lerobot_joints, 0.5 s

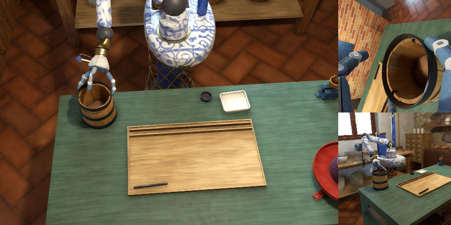R joints 128 67 59 132 -41 -16 138, 357 -369 183, 86 -23 -46, -43 15 -89, 131, tips 0 -63 147, 75 19 142, -73 34 143. Torso joints 582. Base. Camera 1311 -118 1442, -54 4 -84, 8 100 0
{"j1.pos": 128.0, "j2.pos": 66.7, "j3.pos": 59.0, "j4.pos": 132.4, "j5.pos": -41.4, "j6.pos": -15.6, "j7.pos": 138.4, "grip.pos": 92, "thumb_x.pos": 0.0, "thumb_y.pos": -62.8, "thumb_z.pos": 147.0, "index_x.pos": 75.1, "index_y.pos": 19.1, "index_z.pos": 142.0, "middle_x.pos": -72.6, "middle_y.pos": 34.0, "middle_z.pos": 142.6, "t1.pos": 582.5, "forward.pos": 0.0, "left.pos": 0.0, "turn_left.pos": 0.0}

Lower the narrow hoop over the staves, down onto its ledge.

{"j1.pos": 127.6, "j2.pos": 69.3, "j3.pos": 58.3, "j4.pos": 131.1, "j5.pos": -42.6, "j6.pos": -14.9, "j7.pos": 137.9, "grip.pos": 81, "thumb_x.pos": 0.0, "thumb_y.pos": -62.7, "thumb_z.pos": 147.0, "index_x.pos": 4.1, "index_y.pos": 33.9, "index_z.pos": 137.1, "middle_x.pos": -4.2, "middle_y.pos": 33.4, "middle_z.pos": 137.9, "t1.pos": 581.7, "forward.pos": 0.0, "left.pos": -0.1, "turn_left.pos": 0.0}
